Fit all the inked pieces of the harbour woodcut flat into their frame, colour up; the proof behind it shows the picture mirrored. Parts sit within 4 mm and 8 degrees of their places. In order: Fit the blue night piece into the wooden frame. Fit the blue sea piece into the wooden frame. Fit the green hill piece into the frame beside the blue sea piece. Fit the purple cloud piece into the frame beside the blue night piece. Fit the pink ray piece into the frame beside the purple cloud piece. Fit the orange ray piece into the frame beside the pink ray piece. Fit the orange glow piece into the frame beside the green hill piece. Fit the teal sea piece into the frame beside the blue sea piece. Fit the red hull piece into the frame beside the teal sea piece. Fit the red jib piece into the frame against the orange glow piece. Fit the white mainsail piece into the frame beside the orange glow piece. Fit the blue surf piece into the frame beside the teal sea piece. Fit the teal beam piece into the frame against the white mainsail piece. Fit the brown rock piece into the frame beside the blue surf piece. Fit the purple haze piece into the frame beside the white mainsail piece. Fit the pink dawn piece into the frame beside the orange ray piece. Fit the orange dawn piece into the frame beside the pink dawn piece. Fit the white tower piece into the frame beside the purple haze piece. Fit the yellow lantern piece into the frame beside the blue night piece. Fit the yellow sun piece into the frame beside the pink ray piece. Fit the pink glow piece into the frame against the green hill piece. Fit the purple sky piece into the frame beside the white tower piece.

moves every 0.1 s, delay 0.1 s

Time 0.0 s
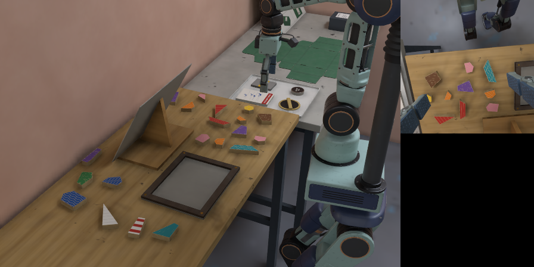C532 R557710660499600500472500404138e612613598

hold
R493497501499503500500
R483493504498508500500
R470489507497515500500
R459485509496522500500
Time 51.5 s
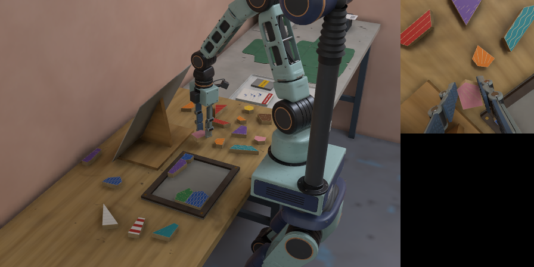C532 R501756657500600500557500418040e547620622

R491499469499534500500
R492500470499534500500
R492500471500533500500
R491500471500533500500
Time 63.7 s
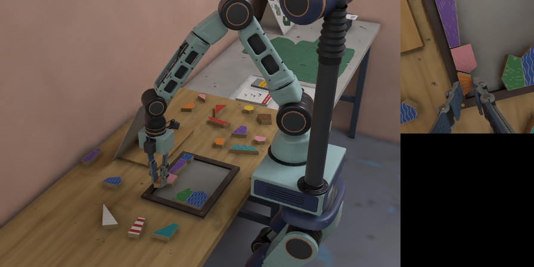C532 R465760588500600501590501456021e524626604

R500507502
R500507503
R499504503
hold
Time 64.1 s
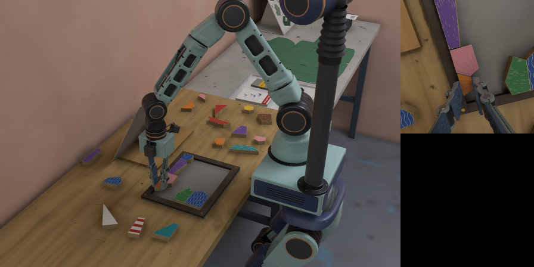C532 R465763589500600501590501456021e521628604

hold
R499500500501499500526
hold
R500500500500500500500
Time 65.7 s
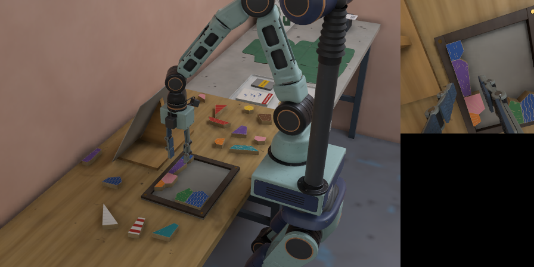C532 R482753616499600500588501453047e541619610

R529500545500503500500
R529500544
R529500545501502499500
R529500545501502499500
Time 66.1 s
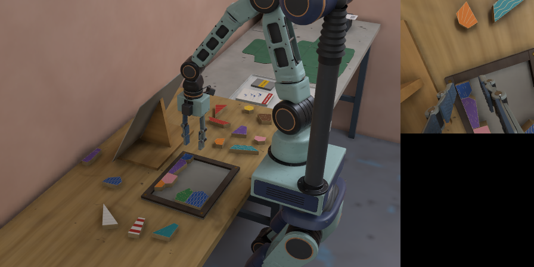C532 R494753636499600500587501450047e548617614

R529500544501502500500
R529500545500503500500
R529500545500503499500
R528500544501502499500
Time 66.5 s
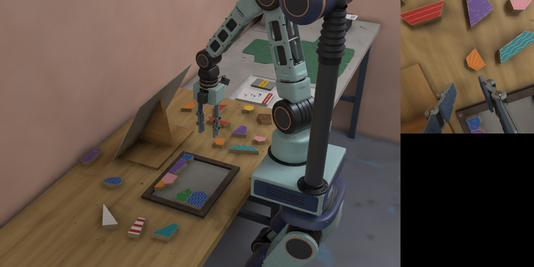C532 R507753656499600500585501447047e553618619

R528500544501502500500
R529500545501503500500
R527501546
R523501548500502499500
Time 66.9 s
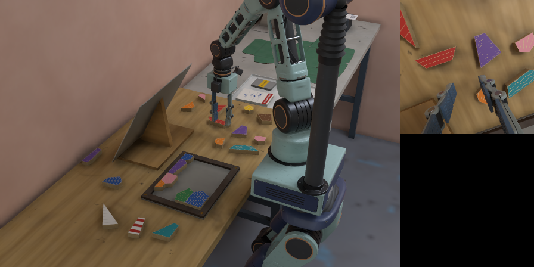C532 R519753675499600500583501444047e556620627

R515500549500502499500
R505500551501503500500
R490500548
R475501544501502500500
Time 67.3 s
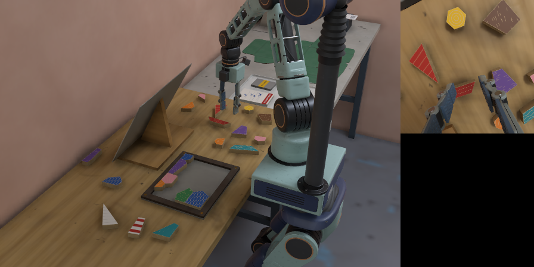C532 R525753697500600500581500441047e556626639

R462501536501502499500e476522523
R456501528501502499500e472522518
R453501523501502500500
R452501521
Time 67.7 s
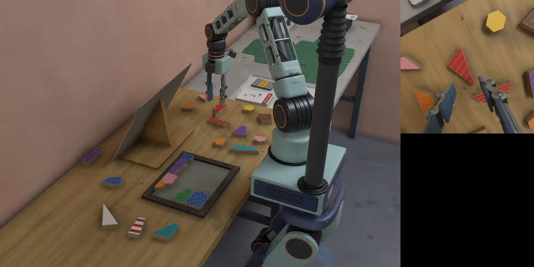C532 R510753713501600499579499439047e547636650

R457503519501501501500
R462504516501502501500
R473506512
R482507508
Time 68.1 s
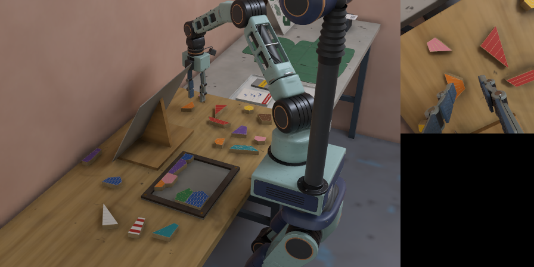C532 R491754722500600499578499437047e537647657

R490505505
R496502502
hold
hold
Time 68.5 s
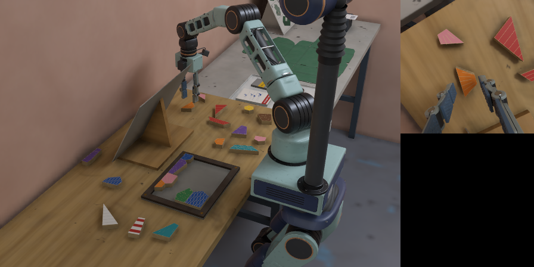C532 R486756724500600500577500437047e533652659

R500506499500500500503
R500512498
R500515498
R500514499
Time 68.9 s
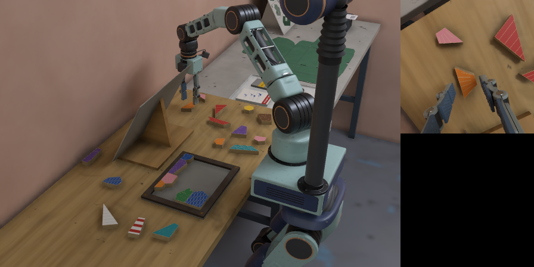C532 R486758723500600500577500437050e533653660

R500513499
R500510500
R500505500
R500502500
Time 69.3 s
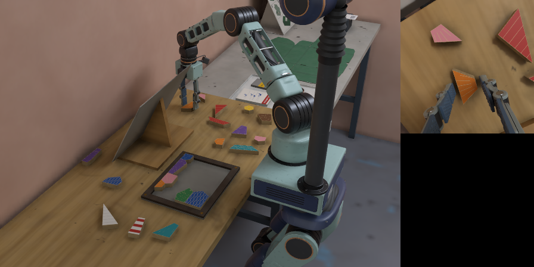C532 R486764723500600500577500437050e532655661

hold
R500500500
R500500500500500500479
hold
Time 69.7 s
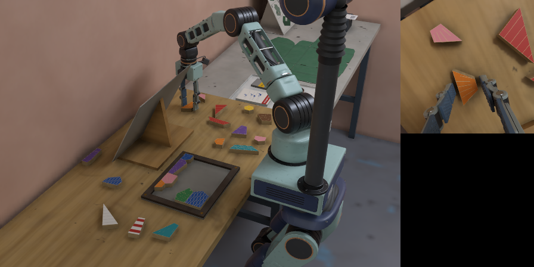C532 R486764723500600500577500437050e532655661

hold
hold
hold
hold
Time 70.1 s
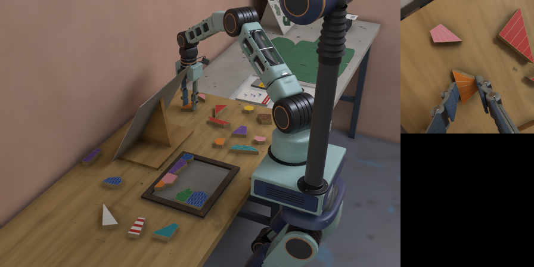C532 R486764723500600500577500437035e532655661

R501498500500500500494
R502488499500501500500
R507479497500503500500
R522478491500508500500
R538484485500512500500
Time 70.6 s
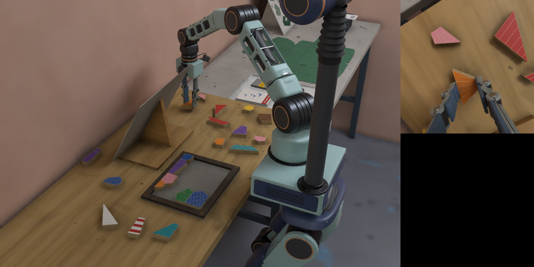C532 R487760723500600500576500435034e534652659

R546491481499514500500
R548496477499516500500
R542499470499518499500
R534499462499518499500
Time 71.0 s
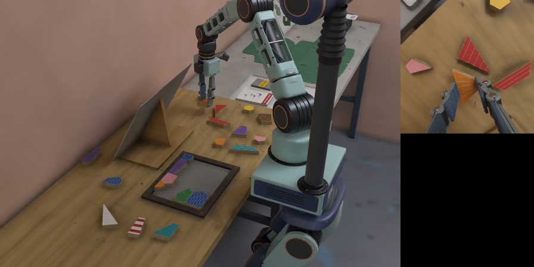C532 R506755715499600500561501421034e544638651

R519499455499518499500
R507499453499518499500
R497500452499518499500
R491500453499518499500
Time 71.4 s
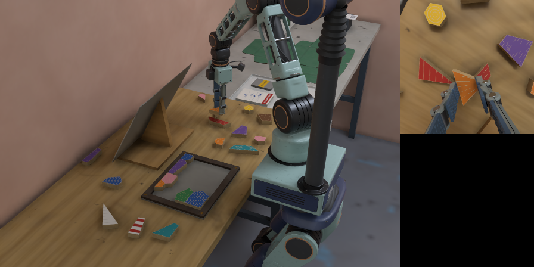C532 R516755696499600500536501407034e548627639

R487500454499518499500
R485499456500518500500
R484499456500519500500
R483500456499519500500
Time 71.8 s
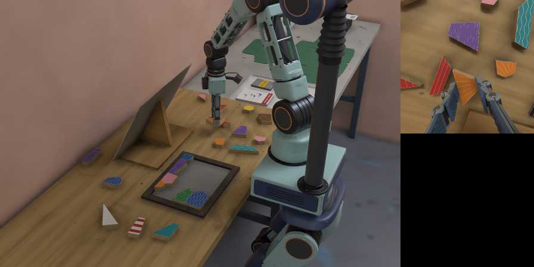C532 R511755676500600500509500400034e546622627

R483500457499518500500
R484500457499518500500
R484500456499519500500
R484500457500518500500
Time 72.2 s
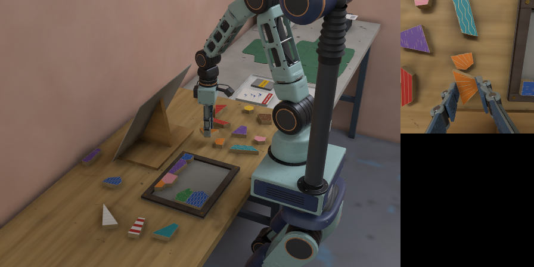C532 R504755656500600500480500402034e545619617

R483500456500518501500
R483500455499518501500
R483500454499519500500
R482500453499519500500
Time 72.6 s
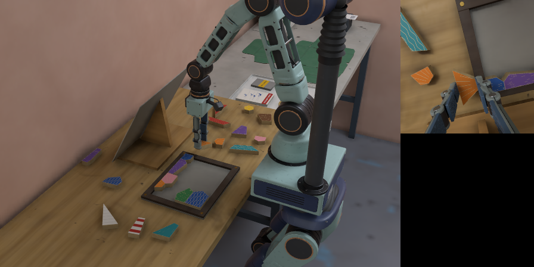C532 R497755636499600501454500411034e545617608

R482500451499518501500
R482500450500518501500
R481500450500517500500
R481500452499516500500
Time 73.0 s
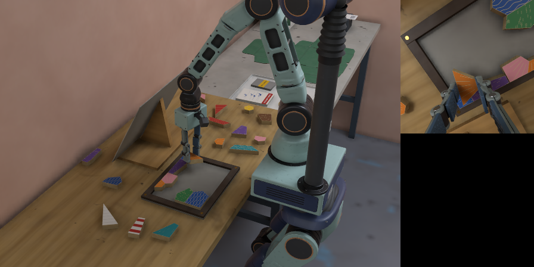C532 R490755615499600501431500427034e543617600

R484501458499514501500
R487501465499511501500
R490502473499508500500
R493502482499505500500
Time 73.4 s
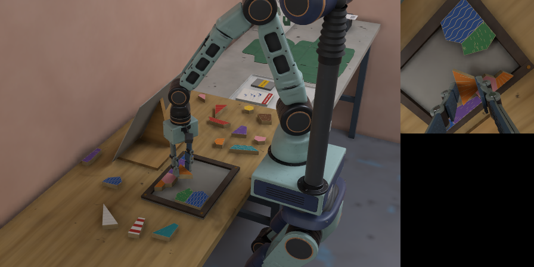C532 R483756596499600501418500443034e539618594

R497502491
hold
R500500500
hold
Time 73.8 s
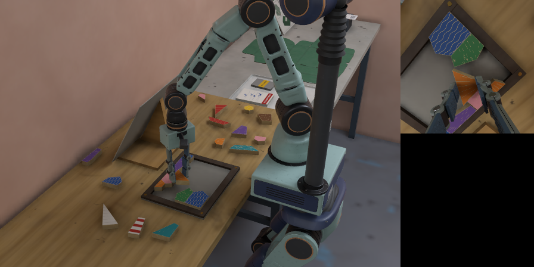C532 R481756591499600500415499447034e537619592

hold
R500502502
R500505503
R500508502
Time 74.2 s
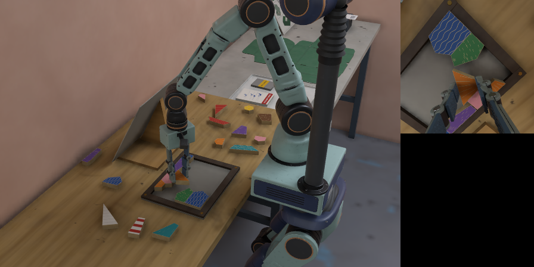C532 R481757591499600500415499447034e537619592

R500510500
R500510499
R500508500
R499507500
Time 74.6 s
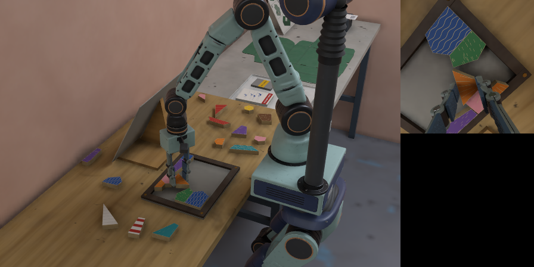C532 R481761592499600500415499447034e534621592

R499507500
hold
R500501500
hold
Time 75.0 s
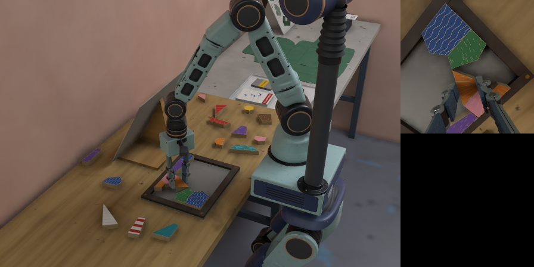C532 R481763592499600500415499447034e531622592

hold
R500500500500499500510
hold
hold
hold
